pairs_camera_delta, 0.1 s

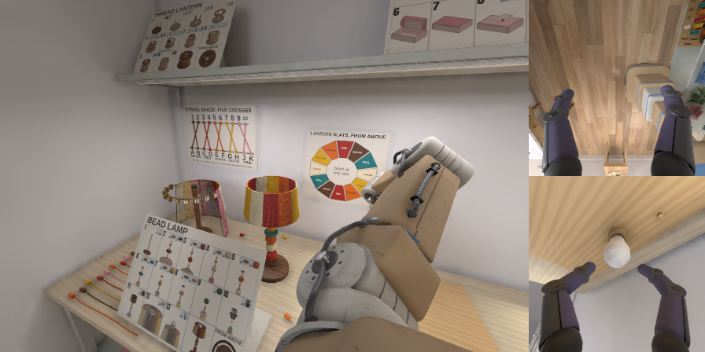R 450 280 700, 42 81 42, -30 -31 90, 63, tips 0 -40 146, 0 39 147. L -519 374 -169, 0 95 33, 36 -30 88, 126, tips 0 75 146, 0 -74 147. Base. Head -69 19. Camera 595, 0 -95 -33

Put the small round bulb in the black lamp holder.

R: position x=+0 y=+4 z=+1 rotation rx=+0.1 ry=-0.1 rz=+0.0 grip=+1 thumb thumb_x=+0 thumb_y=-1 thumb_z=+0 index index_x=+0 index_y=+1 index_z=+0 | L: position x=+0 y=+0 z=+0 | base forward=+0 left=+0 turn_left=+0.0 | head pan=+0.0 tilt=+0.2
